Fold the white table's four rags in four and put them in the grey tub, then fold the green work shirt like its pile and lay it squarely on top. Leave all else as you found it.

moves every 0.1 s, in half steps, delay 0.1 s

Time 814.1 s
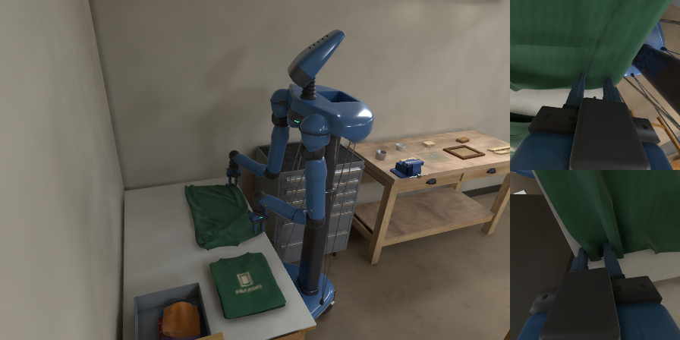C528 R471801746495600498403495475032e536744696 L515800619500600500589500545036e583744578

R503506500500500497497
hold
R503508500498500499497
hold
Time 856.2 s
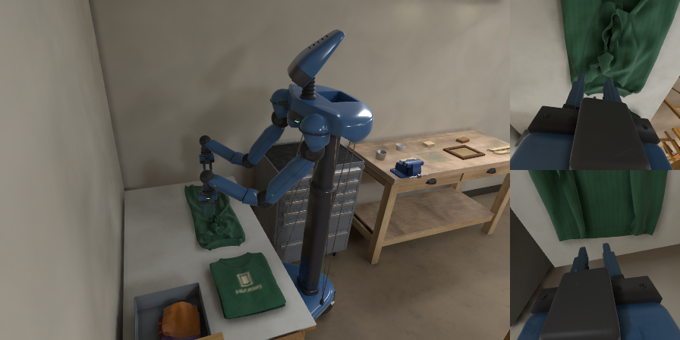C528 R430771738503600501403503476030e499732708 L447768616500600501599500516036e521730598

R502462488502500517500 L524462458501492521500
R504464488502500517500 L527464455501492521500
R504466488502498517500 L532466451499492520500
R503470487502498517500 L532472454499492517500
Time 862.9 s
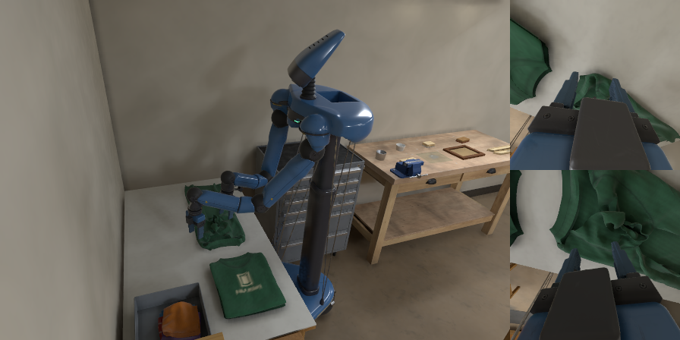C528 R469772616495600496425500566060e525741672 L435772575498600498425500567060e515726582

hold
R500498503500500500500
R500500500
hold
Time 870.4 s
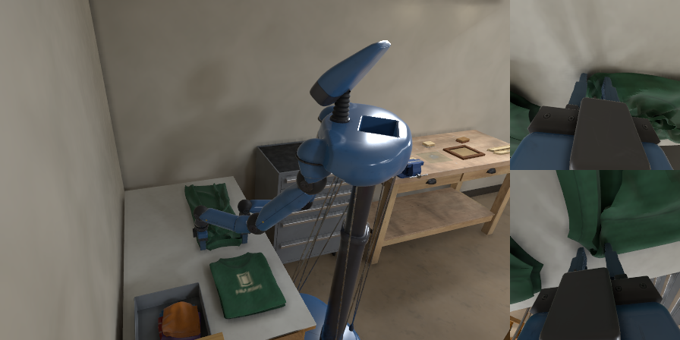C528 R495800601498600508475492597033e574742614 L440800586498600508475492597030e511727544

R500500500500500500497 L500508500
R500502500 L500508500500500500497
R500504500500500500497
R500506500 L501506498498500499497
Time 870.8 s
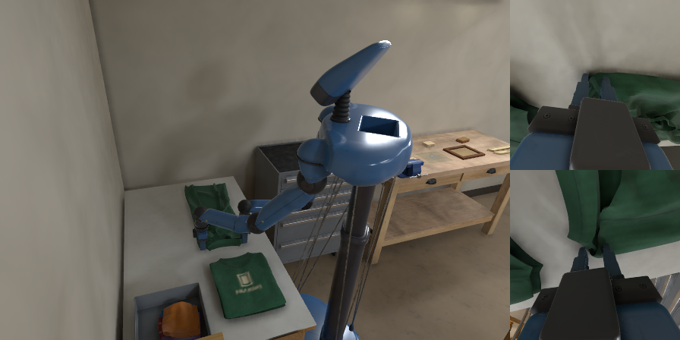C528 R495800601498600508475492597027e573742614 L440801586498600508475492597025e511727544

R500508500500500500497
R500508500 L501506498498500499497
R500504500500500500497
L503506497500500500497
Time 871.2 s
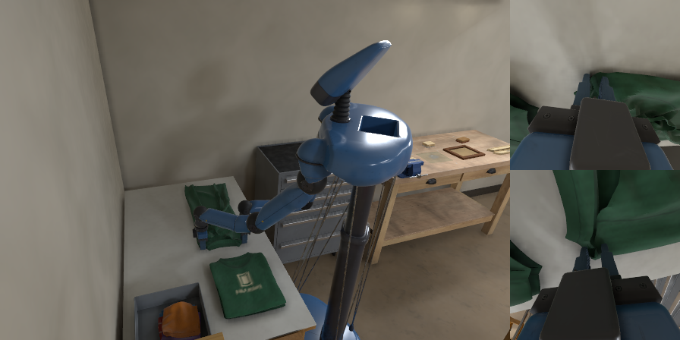C528 R495801601498600508476492597022e574742614 L440801586498600508475492597020e510726544

R500506500500500500497
L501508498498500499497
R500506500498500499497
L501506498498500499497
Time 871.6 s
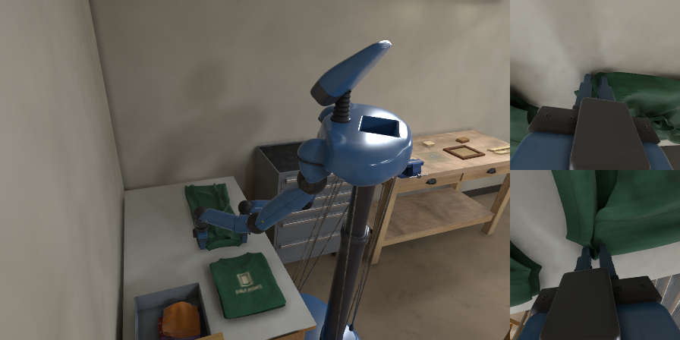C528 R495801601497600508476492597017e574742614 L440801586498600508475492597016e510726544

R500506500498500499497
L501508498498500499497
R501506498500500500497
L501508498499500502497
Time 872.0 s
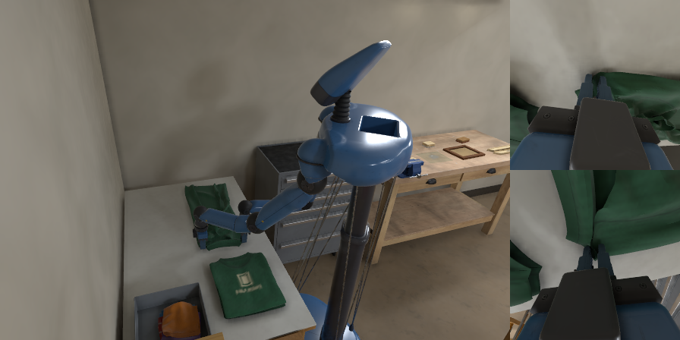C528 R495801601497600507476492597012e574742614 L440801586498600508475492597013e510726544

R500506500500498497497
R500508500 L501508498498500499497
R500508500498500499497
L500510497498500499497
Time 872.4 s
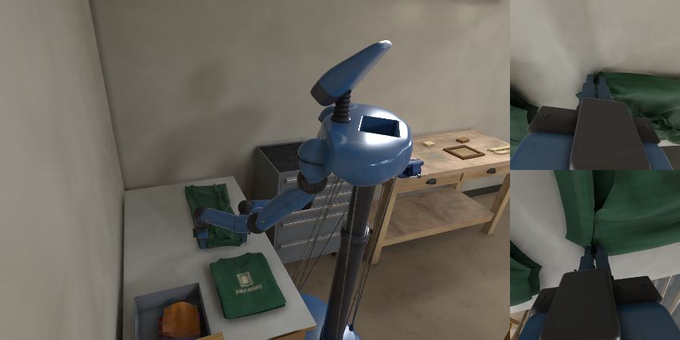C528 R495801601498600508475492597005e573742614 L441801586498600508475492597009e511726544

R500506500
L501508496
hold
R500508503 L500510497
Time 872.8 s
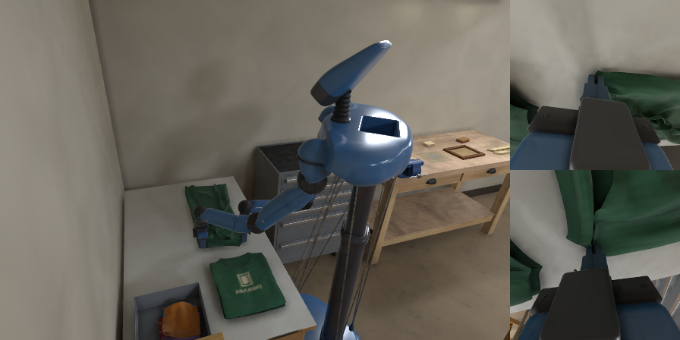C528 R495801601498600507475492597005e574742614 L441800586498600508475492597004e510726544

R501506506 L500508500
R499506507 L500508503
R499508507 L498508506
R498506509 L498508506
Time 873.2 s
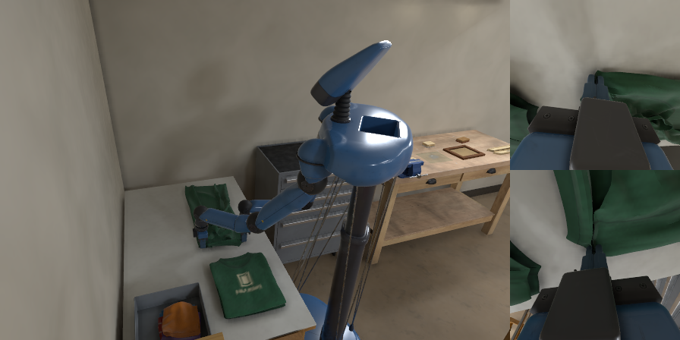C528 R494801601498600507475493597004e574742614 L440800586498600508475492597004e510726545

R498506509 L498508506
R498508509 L498506509
R498508509 L498506509
R498506509 L499508507
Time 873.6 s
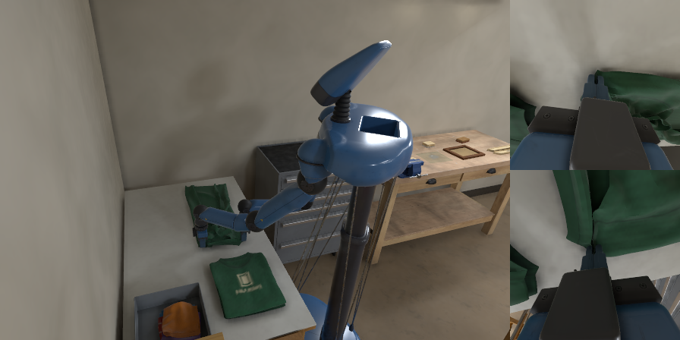C528 R494801603498600507475493597004e574742614 L440800588498600507475492597004e509725546

R498506509501500498500 L498506509
R497506510 L498506509
R498506512 L498508509
L499506507
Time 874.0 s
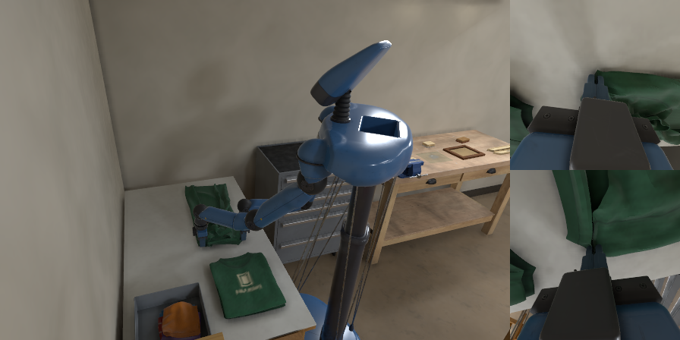C528 R494801604498600507475492597004e573742615 L440800589498600507475492597004e508724547

hold
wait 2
R500506503500500500497 L499508502500500500497
hold
hold
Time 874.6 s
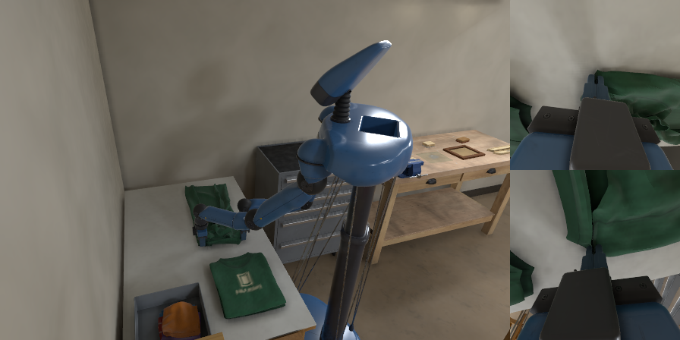C528 R494801605498600507475492597004e573742615 L439800590498600507475492597004e508724547

R500506503501500498504 L502506501500500500504
R499506502501500498504
L500508500
hold
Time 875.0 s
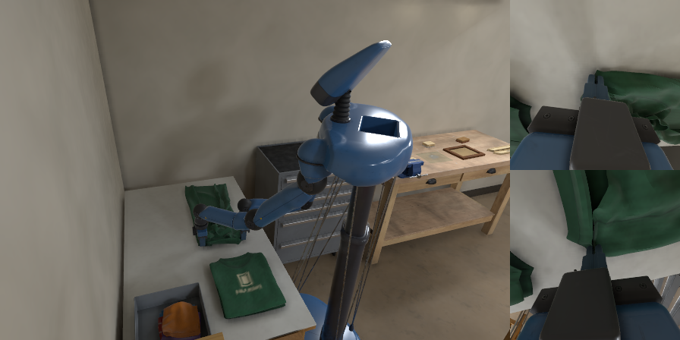C528 R494801605498600508475492597004e573742615 L439800590498600508475492597003e508724547

hold
hold
hold
R500494500 L501494498502500501500
R503482497503500500500 L503482497503502500500
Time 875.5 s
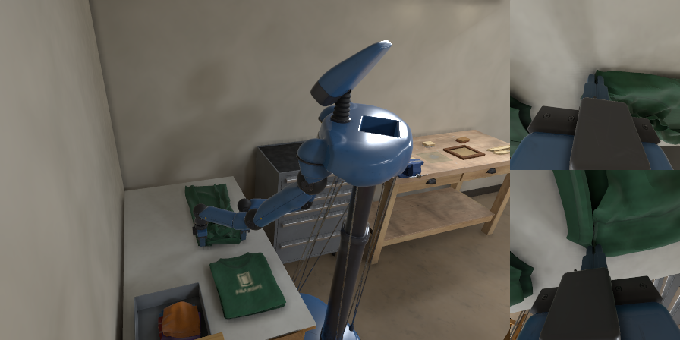C528 R494801605498600508475492597004e573742615 L439800590498600508475492597004e508724547

R502474494504500501500 L502476494504502501500
R502472494504500501500 L502472494504500501500
R502470494504500501500 L502470494504500501500
R502470494504500501500 L502470494504500501500
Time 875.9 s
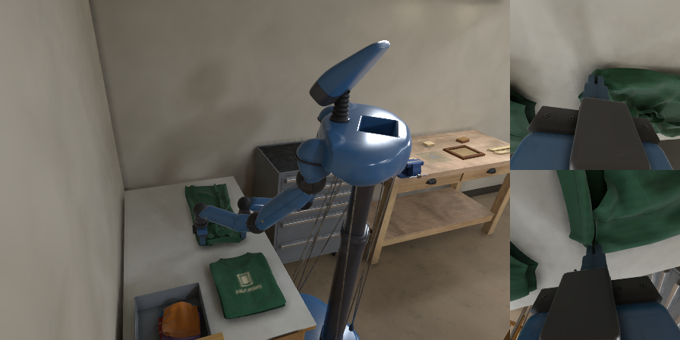C528 R494796604497599510475489596004e574742614 L440796589497599510476489596004e511727544

R502472494506500499500 L502472494504500501500
R501474496 L501474496504500501500
R500484497 L500484497
hold
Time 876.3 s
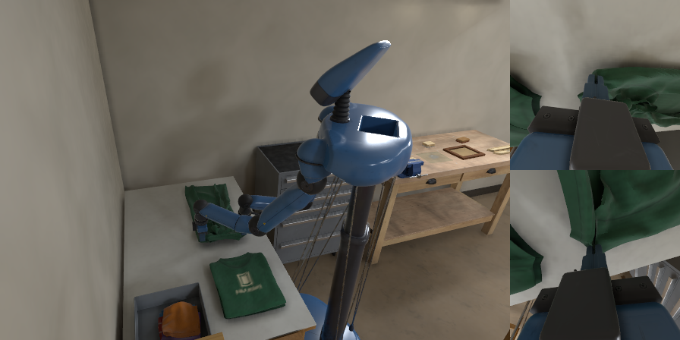C528 R494790603497599514475486596004e573742614 L440789588496599514476486596004e513729542

hold
R500500500502500501500
hold
hold
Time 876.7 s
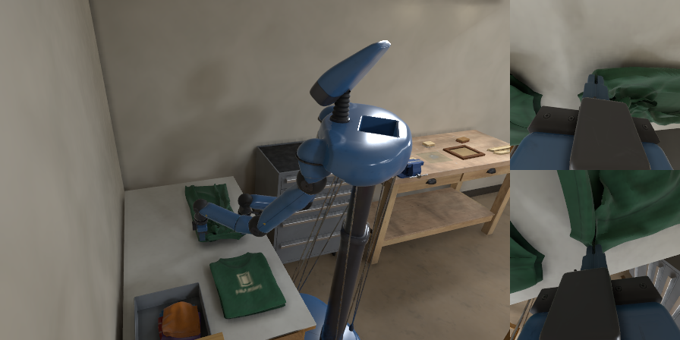C528 R494789603497599514475486596004e573742613 L440789587496599514476486596004e513729542

R504478495502500504500 L502478494503500503500
R509454492502500507500 L502456488506500505500
R513446487504500508500 L503448484506500505500
R511450486504500508500 L504450483506500505500
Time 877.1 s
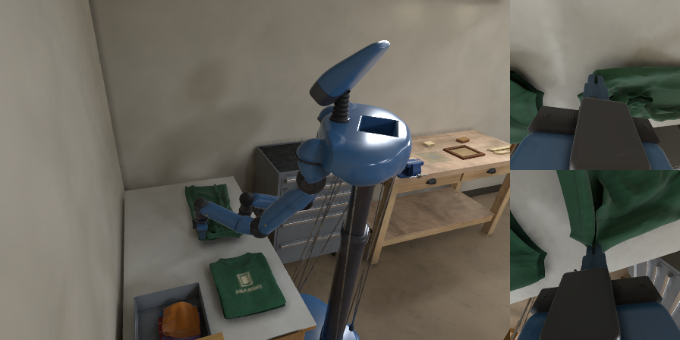C528 R495784602494599515476484596004e574742613 L440784586494598516476483596004e515730541

R508452483504500508500 L502452481508500506500
R507454482504500508500 L502454481506500505500
R506456479502500510500 L504456480505498504500
R508458478500500510500 L503458477503498505500
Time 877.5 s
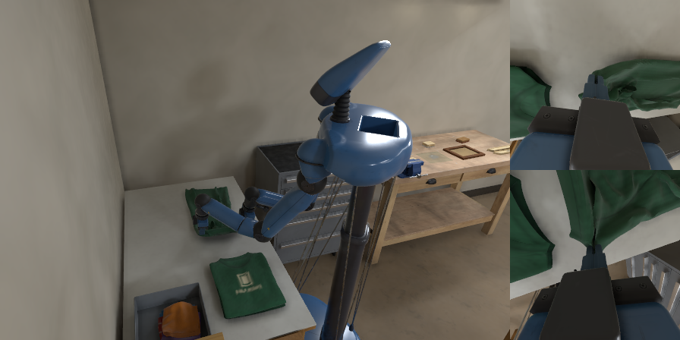C528 R497773598487598518477480595004e576742612 L441773582490597521477477595004e518733537

R507458475494498513500 L504460473501500508500
R508458471492498517500 L507460469498500509500
R510460469493498515500 L508460468497498507500
R509462466493498512500 L508462465497498507500
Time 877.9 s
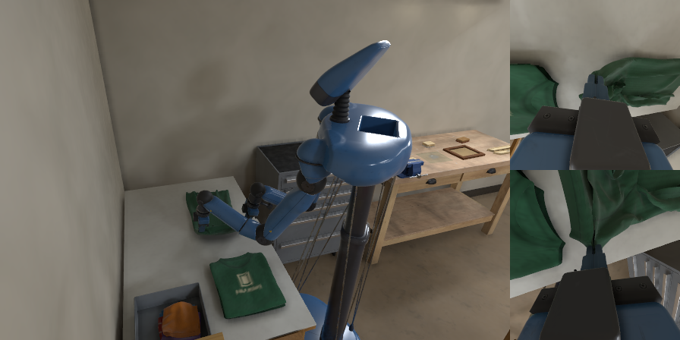C528 R498764593477596514478481596004e578743612 L442764576485596522478475594004e520735534

R509464464492500509500 L507464462498500509500
R509464461492500509500 L507464459498500509500
R507464459491498514500 L508466458498498509500
R506468461492498517500 L509468461499498507500
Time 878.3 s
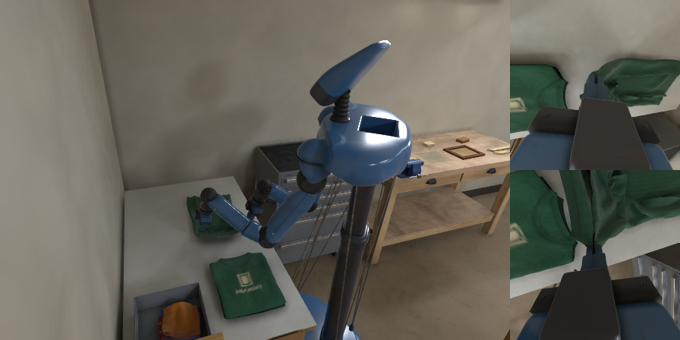C528 R500756585468595509479484597004e579743610 L444756568478596520479475594004e523736532

R505480475494498511500 L506480474499500504500
hold
R500500500
hold
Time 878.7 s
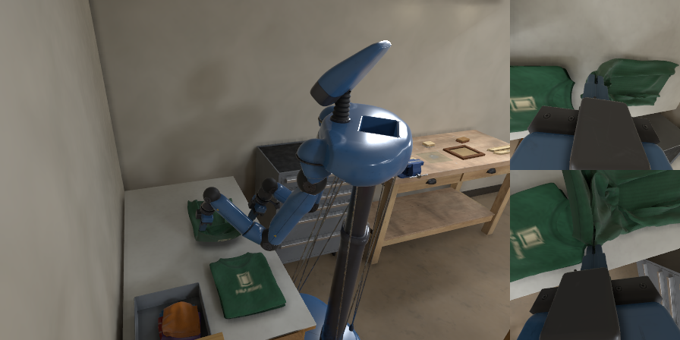C528 R501751579461592504479487597004e581743610 L445751562475595520479475594004e524737530

hold
hold
R503496500
R503488500e502490501 L501488498e500490500
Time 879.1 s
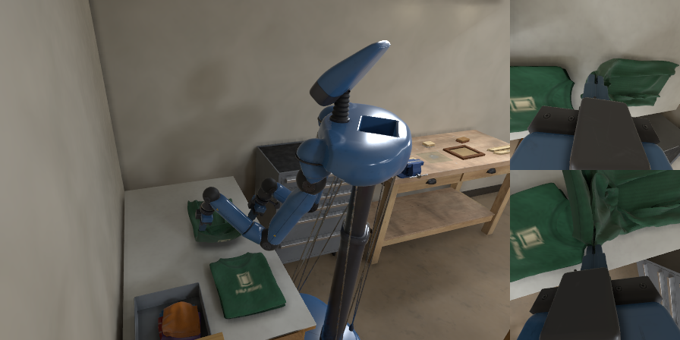C528 R501751579461592504479487597004e580743610 L445752563475595520479475594004e524737530

R500474500e502474501 L500474500e500474500
R500460500e500462500 L500460500e500462500
R500450500e497458497 L502450501e496458502
R503450500e497458497 L500448500e496458502
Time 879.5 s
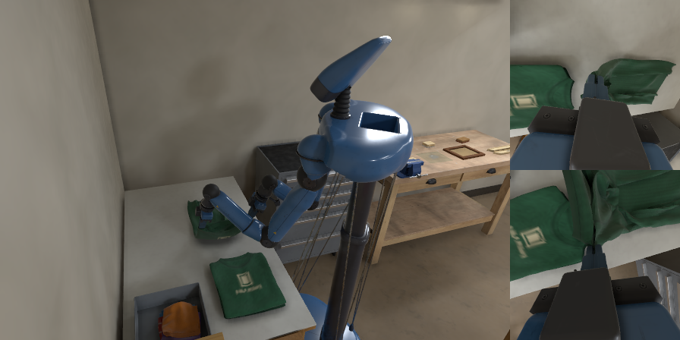C528 R501746579461592504479487597004e580738610 L445746563475595520479475594004e524732530

R503454500e498460499 L500454500e499458502
R500458500e500460500 L500460500e500460500
R500460500e502460501 L500460500e500460500
R500460500e502460501 L500460500e500460500
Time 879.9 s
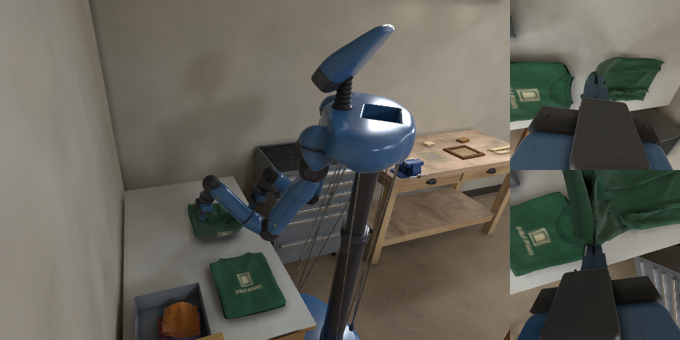C528 R501735579461592504479487597004e580729609 L445736563475595520479475594004e524723530

R500466500e506460502 L500466500e504462498
R500480500e509468505 L501480498e507470498
L501494498
hold
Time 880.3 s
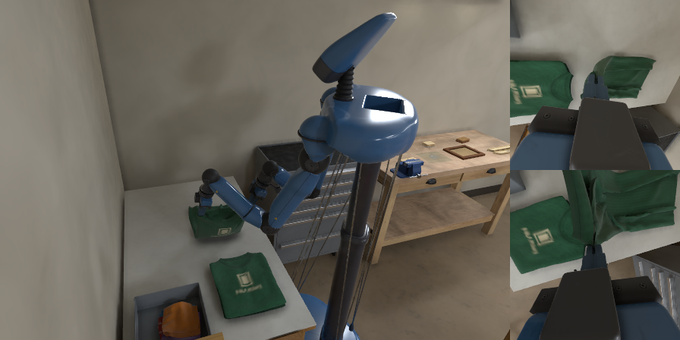C528 R501729579461592504479487597004e580720610 L445729563475595520479475594004e524715530

hold
hold
hold
R503498500
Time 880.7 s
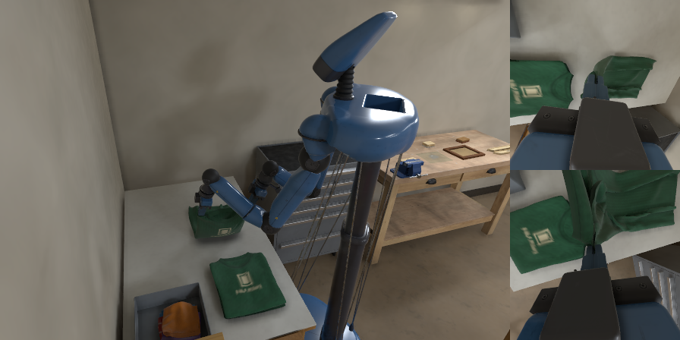C528 R501729579461592504479487597004e581720610 L445729563475595520479475594004e525715530

hold
hold
hold
hold
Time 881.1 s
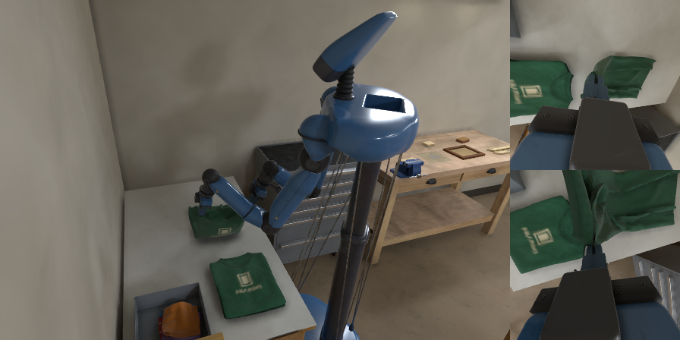C528 R501729579461592504479487597004e581720610 L445729563475595520479475594004e524715530

hold
hold
hold
hold
hold
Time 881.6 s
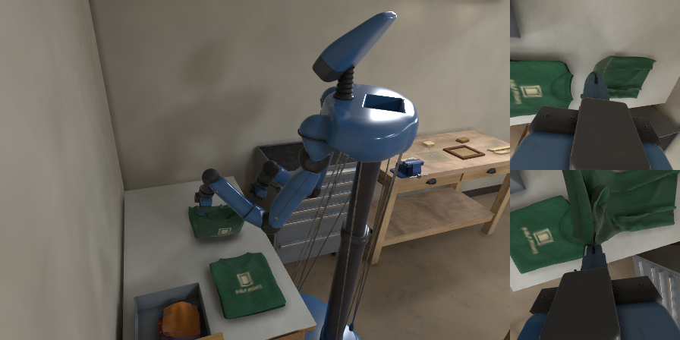C528 R501729579461592504479487597004e581720610 L445729563475595520479475594004e524715530

hold
hold
hold
hold
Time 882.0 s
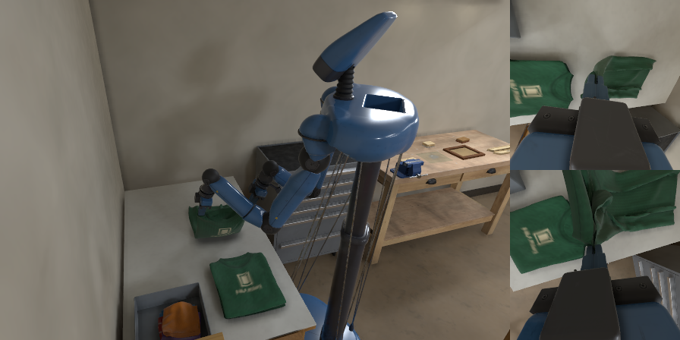C528 R501729579461592504479487597004e581720610 L445729563475595520479475594004e524715530

hold
hold
hold
hold
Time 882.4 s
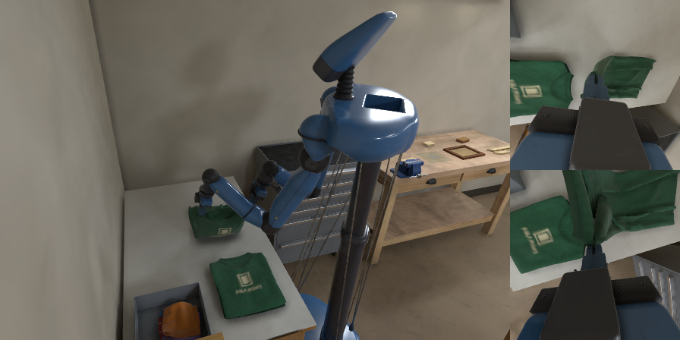C528 R501729579461592504479487597004e581720610 L445729563475595520479475594004e524715530

hold
hold
hold
hold
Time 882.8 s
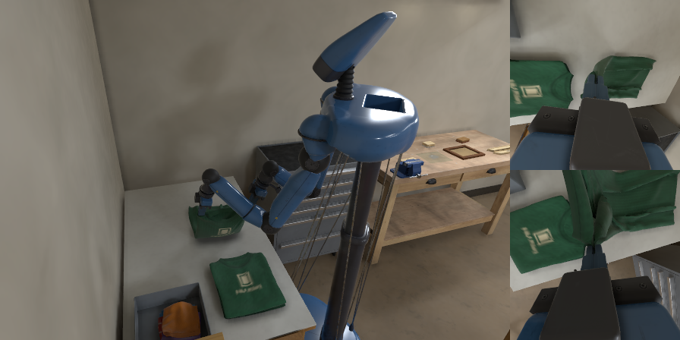C528 R501729579461592504479487597004e581720610 L445729563475595520479475594004e524715530

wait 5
L500500500
R500506500e500508500 L500506500e499506502
R500520500e500522500 L500520500e499520502
R500534500e502536501 L500534500e500536500
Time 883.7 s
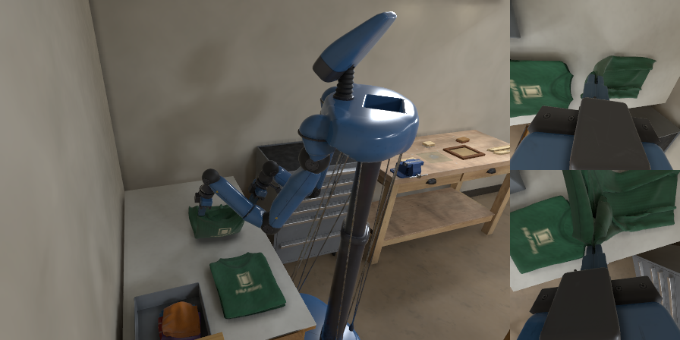C528 R501729579461592504479487597004e581721610 L445729563475595520479475594004e524715530

R500546500e503542503 L500546500e503542500
R500550500e507542503 L500552500e506544499
R502544501e503540503 L500544500e503540500
R503538500e502540501 L500538500e500540500
